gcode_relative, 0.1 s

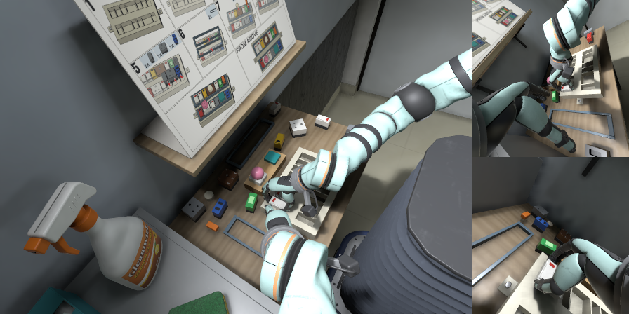R 424 137 48, 0 17 -99, 100 1 0, 38, tips 12 13 105, 15 64 105, 4 64 105. L 350 254 173, 0 0 -100, -71 71 0, 81, tips 13 10 103, 18 -89 104, 3 -90 105. Base. Camera 269 408 671, 43 -44 -79, -82 -56 -14

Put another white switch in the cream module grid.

T1 G91 G1 X0.0 Y-0.1 Z1.0 A0.0 B0.0 C0.0 S24.5
T1 M100 (thumb) -3.0 -23.0 8.0
T1 M100 (index) -1.0 15.0 4.0
T1 M100 (middle) 0.0 9.0 2.0
